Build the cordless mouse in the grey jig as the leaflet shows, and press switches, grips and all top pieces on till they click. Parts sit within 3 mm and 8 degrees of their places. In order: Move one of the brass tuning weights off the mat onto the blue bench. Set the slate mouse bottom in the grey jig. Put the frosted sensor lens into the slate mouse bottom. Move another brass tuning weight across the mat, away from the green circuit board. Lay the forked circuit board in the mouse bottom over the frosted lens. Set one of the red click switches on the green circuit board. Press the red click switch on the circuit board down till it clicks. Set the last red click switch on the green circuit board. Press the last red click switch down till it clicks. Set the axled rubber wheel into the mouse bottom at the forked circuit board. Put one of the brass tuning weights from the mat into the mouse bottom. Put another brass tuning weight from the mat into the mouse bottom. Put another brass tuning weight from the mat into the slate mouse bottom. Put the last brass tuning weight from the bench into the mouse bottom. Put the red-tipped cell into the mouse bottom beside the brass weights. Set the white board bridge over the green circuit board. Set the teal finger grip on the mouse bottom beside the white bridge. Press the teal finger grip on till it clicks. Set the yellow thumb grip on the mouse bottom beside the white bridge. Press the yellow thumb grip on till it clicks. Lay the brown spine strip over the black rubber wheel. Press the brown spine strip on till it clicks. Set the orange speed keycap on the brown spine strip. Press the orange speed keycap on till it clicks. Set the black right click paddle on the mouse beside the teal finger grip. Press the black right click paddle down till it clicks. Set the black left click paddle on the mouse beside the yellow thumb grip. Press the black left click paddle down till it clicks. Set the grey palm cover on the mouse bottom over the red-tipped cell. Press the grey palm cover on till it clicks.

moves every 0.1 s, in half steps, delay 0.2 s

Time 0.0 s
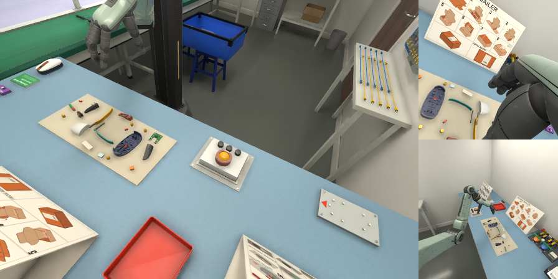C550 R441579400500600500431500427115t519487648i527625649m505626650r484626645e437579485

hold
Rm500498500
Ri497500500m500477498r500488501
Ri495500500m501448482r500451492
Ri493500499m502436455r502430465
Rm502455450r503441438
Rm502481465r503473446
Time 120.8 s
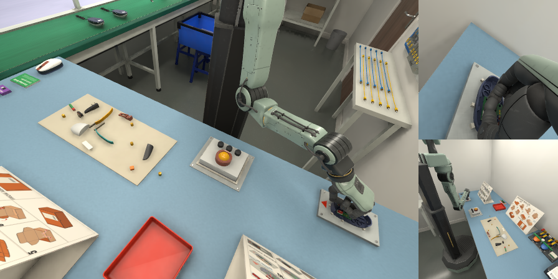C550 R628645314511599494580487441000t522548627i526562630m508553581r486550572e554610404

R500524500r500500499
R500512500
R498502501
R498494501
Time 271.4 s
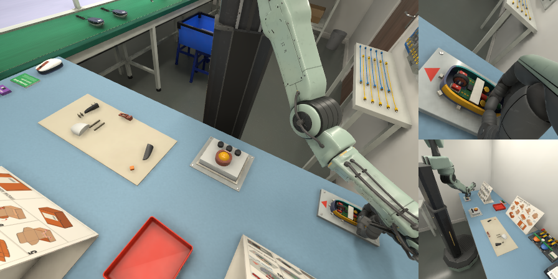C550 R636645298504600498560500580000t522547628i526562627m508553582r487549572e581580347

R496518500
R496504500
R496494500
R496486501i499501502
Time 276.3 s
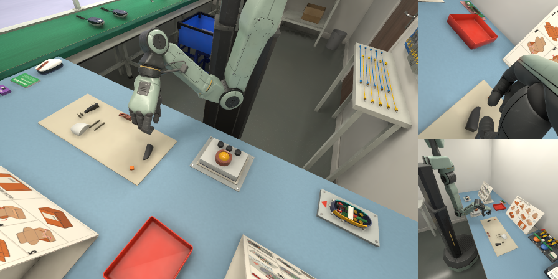C550 R463623370501600499476499403009t522536629i523577631m508553590r487548580e533617415

R412526583503524501500
R414534583503522501500
R418544581503518503500
R434548568503512503500
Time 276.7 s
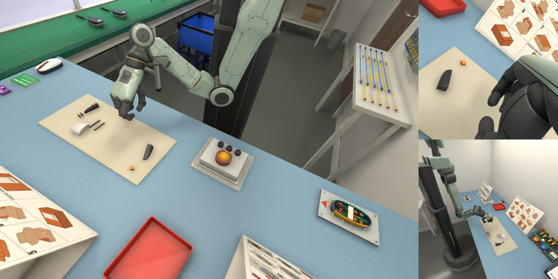C550 R444628388502600499457500410009t522536629i523577631m508553590r487548580e524615417

R458548546501506504500
R479540523
R493522509
hold
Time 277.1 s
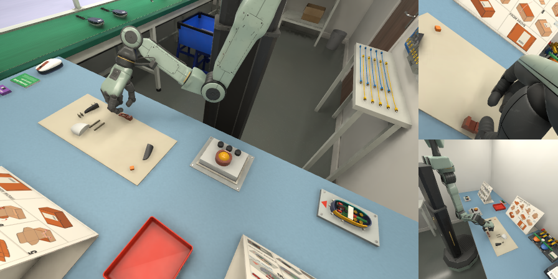C550 R430636401501600499449500414009t522536629i523577631m508553590r487548580e519614420

hold
hold
R497518499
R497534499
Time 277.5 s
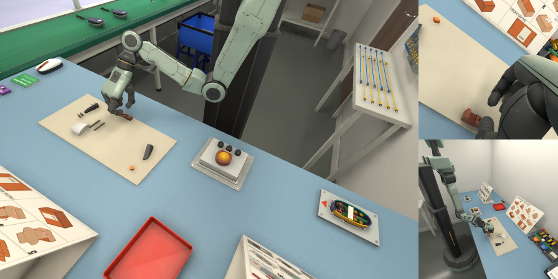C550 R429640403500600499448499414009t522536629i523577631m508553590r487548580e519614421

R499532498
R500524500
R500518500
R500512500
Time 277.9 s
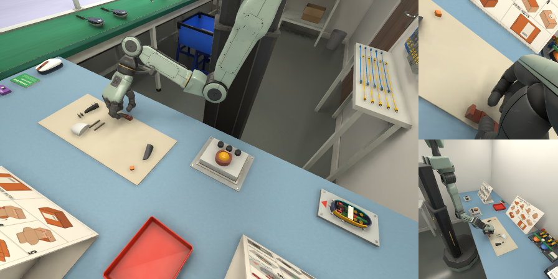C550 R428645403500600499448500414009t522536629i523577631m508553590r487548580e520614420

hold
hold
Rt500502500i500498500
Rt500505500i501495500
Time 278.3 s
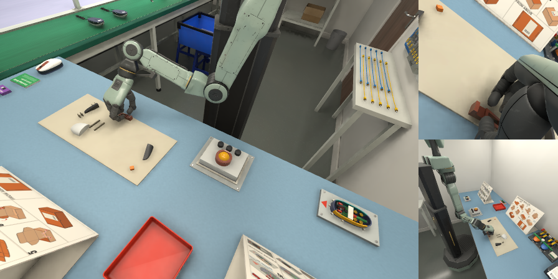C550 R428648403500600499448500414009t522536629i523577631m508553590r487548580e521615420

hold
Ri501495500
Ri500495500
Rt500502500i500495500
Rt500499499i500499499m500500499
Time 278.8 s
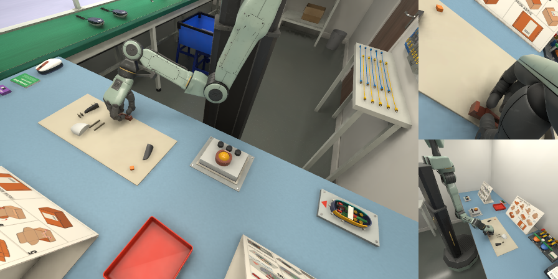C550 R428648403500600499448500414002t522541629i524571631m508553590r487548580e521615420

Rt500502498i500497498m500500496r500500497
Rr500500496
Rt501505498i501496498m500500496
R500496500m500500496r500500496
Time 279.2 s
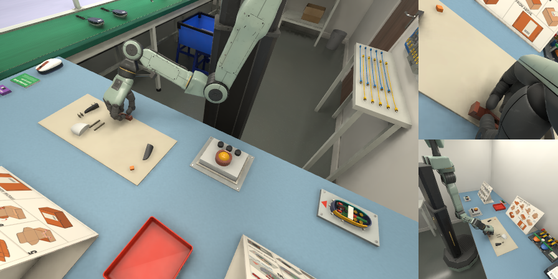C550 R428648403500600499448500414002t522540629i524570631m508553589r487548580e521615420

R500486500m500500496
R500476500t500504498m500500496r500500497
R500468500m500500496r500501497
R500464500
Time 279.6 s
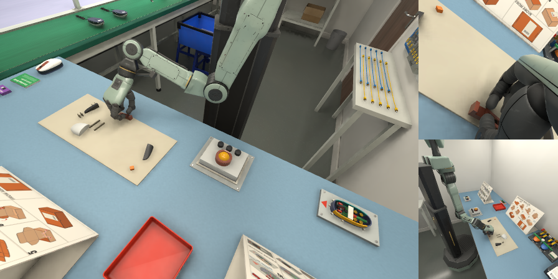C550 R428647403500600499448500414002t523540629i525570631m508553583r487548574e521614420

R500476500
R502492499m500501499r500501498
hold
hold
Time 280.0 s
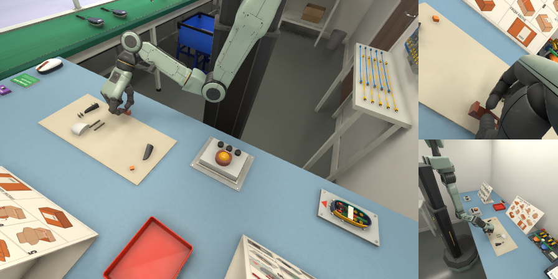C550 R428640403500600499448499414002t523540629i525570631m508553579r487549571e519614421

R509492479501500497500
R524482456504500494500
R543482429505500492500
R557486409505500490500
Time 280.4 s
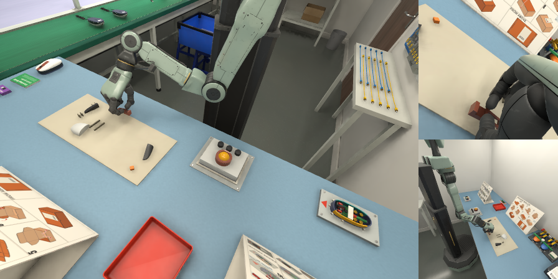C550 R429639401501600500448500414003t523540629i525570631m508554578r487550569e519614420

R565488402505498490500
R570492404507498491500
R573492405508500493500
R576494408506502493500
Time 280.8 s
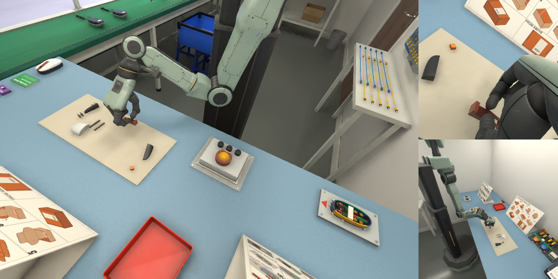C550 R441636383508600504449508414003t523540629i525570631m508554578r487550569e524615415

R578496414505502496500
R580496419506500498500
R580496424506500498500
R581498428504502499500
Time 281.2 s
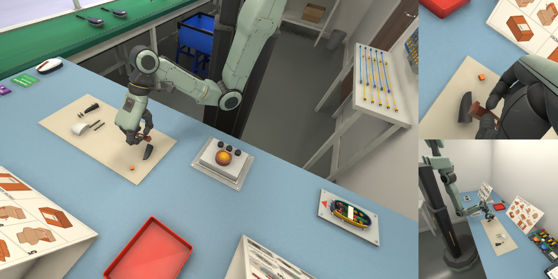C550 R456635366512599510449515415003t523540629i525570631m508554578r487550569e532616412

R581498432503502501500
R580496437503502501500
R580498441503502501500
R581500443503502503500
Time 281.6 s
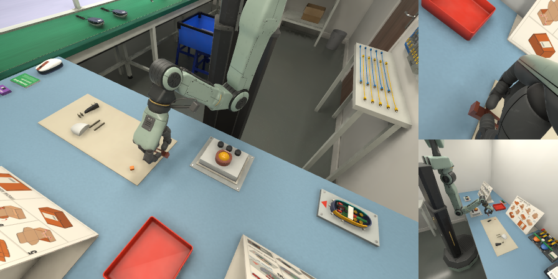C550 R476634347511598515448519417003t523540629i525570631m508554578r487550569e539617412

R582498445503502503500
R585498448501500504500
R586498451500500504500
R587498453500502504500
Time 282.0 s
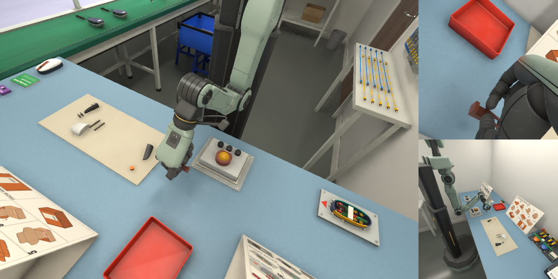C550 R492634336509598518446520418003t523540629i525570631m508554578r487550569e541617412

R588498455500502504500
R590500456498502505500
R594500459496502506500
R597500462496500506500
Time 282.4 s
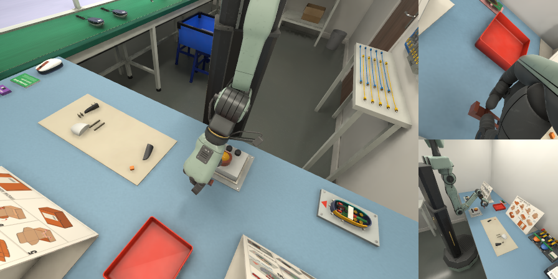C550 R514633325504598519444518419003t523540629i525570631m508554578r487550569e543617411

R600500463496500506500
R600500465496500506500
R606500469494500507500
R611500472491500505500
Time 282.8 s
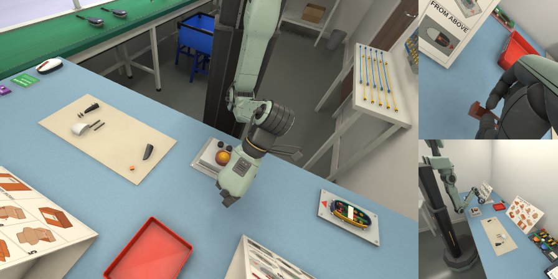C550 R535633316498599516442512420003t523540629i525570631m508554578r487550569e545617407

R615502477491500505500
R618502478490500506500
R618502482489500504500
R618500489488498502500
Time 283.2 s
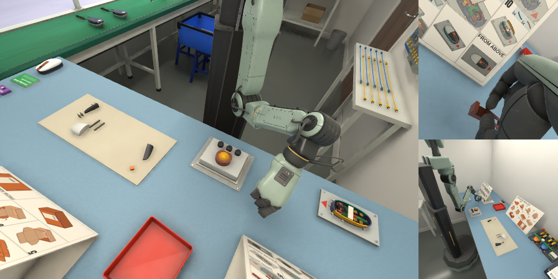C550 R559633310492599511441504419003t523540629i525570631m508554578r487550569e551616401

R617500493486498503500
R617502497484498504500
R617504504486498501500
R619504507485496499500
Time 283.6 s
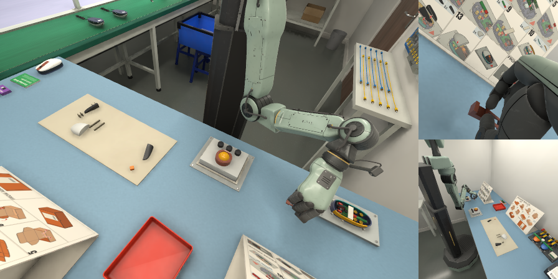C550 R582634307488599502441495419003t523540629i525570631m508554578r487550569e560614396

R616506511482496498500
R616506517481496496500
R597508518486496497500
R570510516490496497500
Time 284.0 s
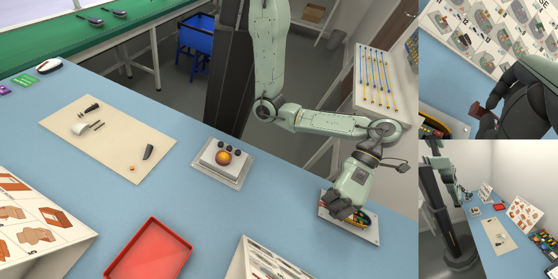C550 R609634307486598490443484419003t523540629i525570631m508554578r487550569e571611394

R538508509494496496500
R512502504
hold
R497500499500500500500
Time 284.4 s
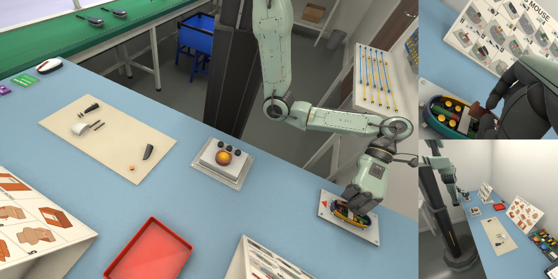C550 R628636310488597479445476420003t523540629i525570631m508554578r487550569e578609395

hold
R500500500
R500504500
R500512500
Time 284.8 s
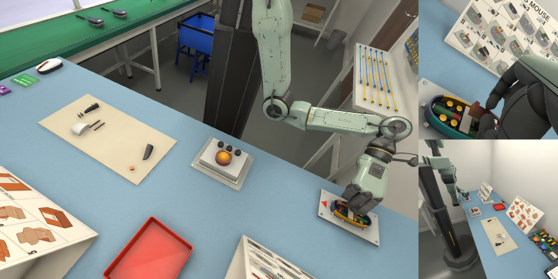C550 R628636310488597479445476420003t523540629i525570631m508554578r487550569e578609395

R498514501
R500510500
R500506500
hold
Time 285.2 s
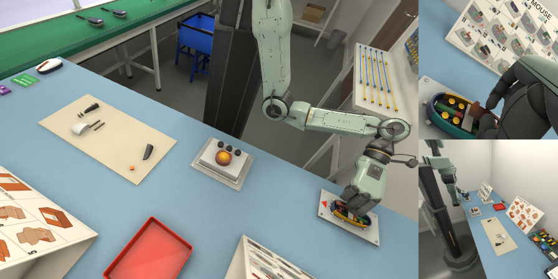C550 R628638311488597479445476420003t523540629i525570631m508554578r487550569e578609395

R497502499
R499500496
R499502496507500495500
R498502494515500490500
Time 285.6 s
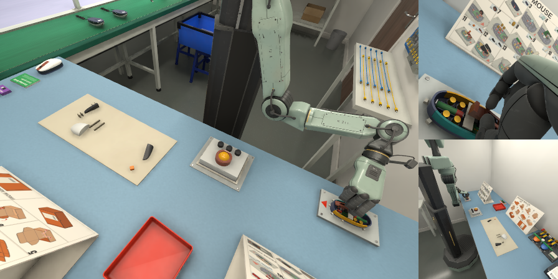C550 R628639310488597479445476420003t523540629i525570631m508554578r487550569e578609395

R496502495521500488500
R497504497524500489500
R499504496520500490500
R499504498514500492500
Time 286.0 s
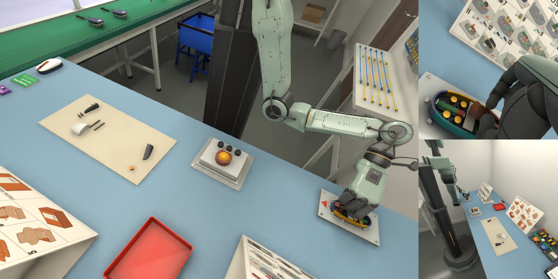C550 R628640310494599488444487418003t523540629i525570631m508554578r487550569e577609393

R499502498507500495500t500504499r500501500
R500502500
hold
R500502500
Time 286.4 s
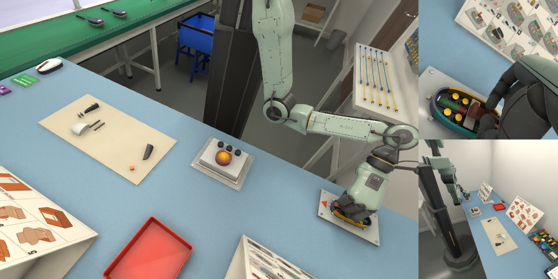C550 R628641310500600499444499417002t522540629i525569630m508554578r487550569e578608390

hold
hold
R500502500500504500500
R500500500500506500500
R500500500500504500500
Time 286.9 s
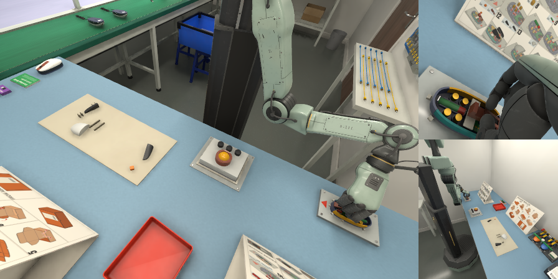C550 R628641310500600499444500417002t522540629i525569630m508554578r487551569e578608390

hold
hold
Rt500502499i500498500
Rt500499500i500499500
Ri500501500
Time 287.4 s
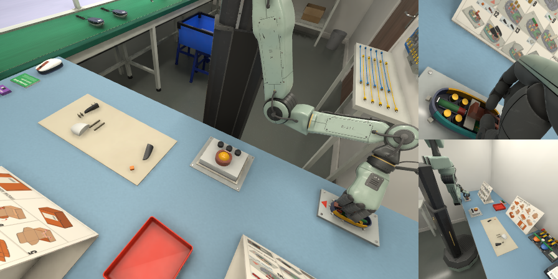C550 R628641310501600499441500419002t522540629i525568630m508554578r487551569e578608390

Rt500499500
Rt500499500i500502500
Rt500497500i499506500m500499505r500498505
Rt500498499m500499508r500498507
Rm500499508r500498508
Rm500500506r500499505
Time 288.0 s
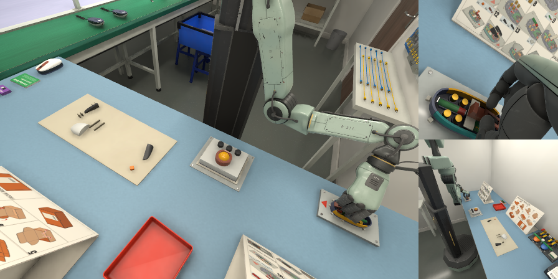C550 R628641310500600499441500419006t522538629i524573630m508553581r487550572e578608390

Rr500500503
R498498501
R498494501m500500501r500500501
R500490500
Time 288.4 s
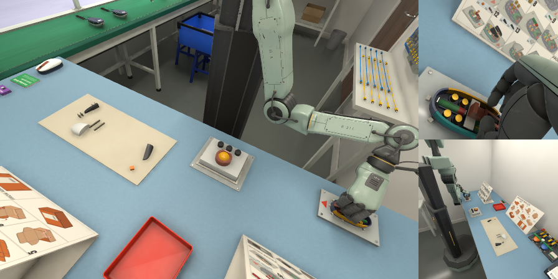C550 R628641310500600499441500419007t522537628i524575630m508553588r487549579e578608390

R502486499
R500488500t500503501i500497501
R499496503500502500500t500504501i500496501
Ri500495500
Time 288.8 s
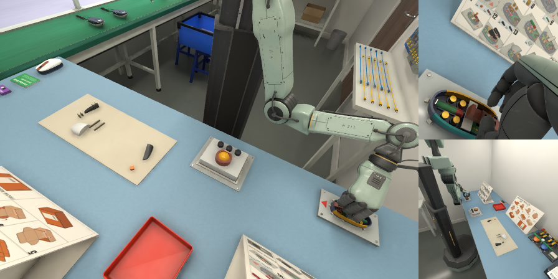C550 R628638310501600499441500419007t522537628i524575630m508552589r487548579e579607389

R500502504t501503500i501495500
R499500503503500501500t501503500i501495500
R498500501t500503500i500495500
Rt500504500i501495500
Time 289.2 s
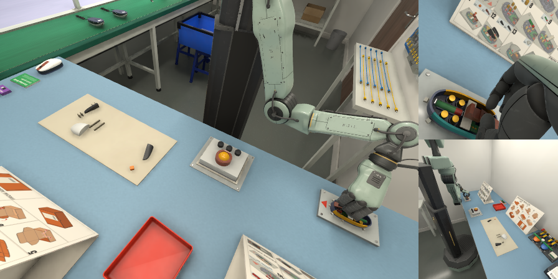C550 R628638311500600499441500420000t522541629i524569631m508552589r487548579e579607389

Rt500504500i501496500
Rt500505500i500497500
R502502499t500505500
R504506499t500501499i500498499
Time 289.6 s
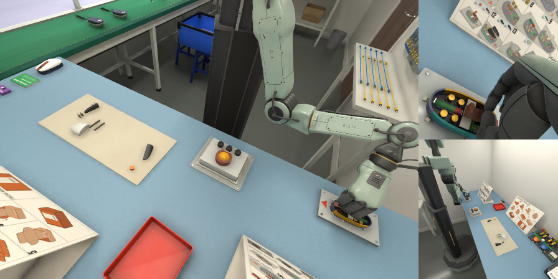C550 R628638311500600500441500420000t522546629i525563631m508552589r487548579e579607389

R504506499t501502498i501497498m500500498r500500498
R502506499m500500496r500500497
R502510499r500500496
R500514500t500502499m500500496r500500497
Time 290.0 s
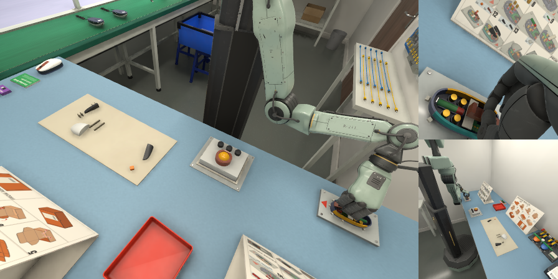C550 R628639310500600500441500420000t522547629i525563631m508552589r487548579e579607389

R501516502r500501497
R501522502t500504498i500497499m500500497
R498526501m500500497r500501497
R498530501m500500496r500501497
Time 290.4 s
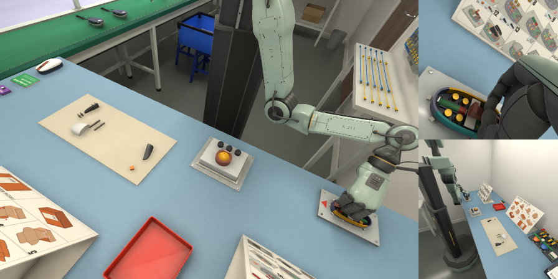C550 R629641310500600500440500420000t523547628i526562629m508553583r487549574e579607389

R501530502r500501497
R501530502m500501498
R501524502m500501498r500501498
R501514502
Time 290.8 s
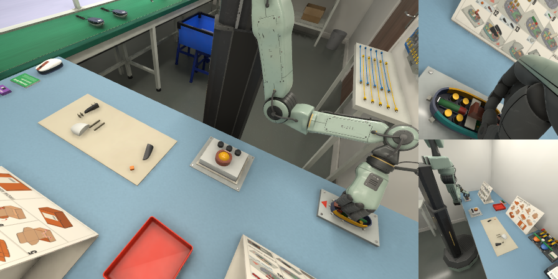C550 R629641310501600499440500420000t522548627i526562628m508553579r487550571e578607389

R501502502
R499494503
R499488503501500502500
R494484502
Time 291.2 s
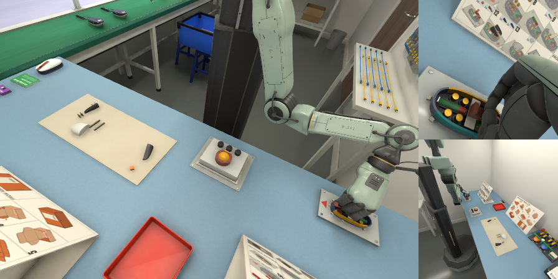C550 R629641310500600500440500420000t522548628i525562630m508554578r487551569e579607389

R494488502
hold
hold
R478494500502498499500
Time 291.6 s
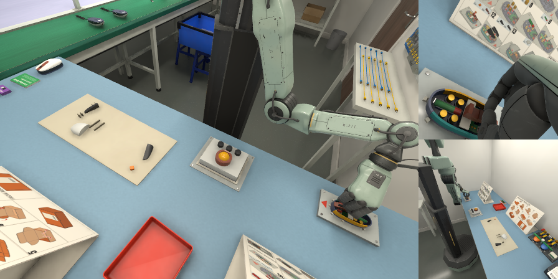C550 R628638311500600500441500420000t522548628i525562630m508554578r487551569e579607389

R450486498504494500500t500500499i500501499m500500502r500499503
R418486498507488502500t500494500i499508500m499501505r500498507
R392490497509486501500t500490501i498513501m500499506r500497508
R382496499508484499500t500490501m500499509r500498508
